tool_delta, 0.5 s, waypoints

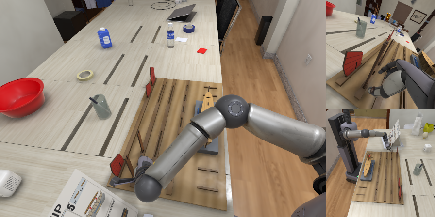R -126 616 272, -41 91 9, 20 0 98, 27, tips 13 12 105, 13 66 105, 5 36 62, -8 34 55. Base. Camera 711, -4 73 69, 100 5 0

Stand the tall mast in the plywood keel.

R506502511501500500491t500507500i500495500m500501499r500500500 B500500500
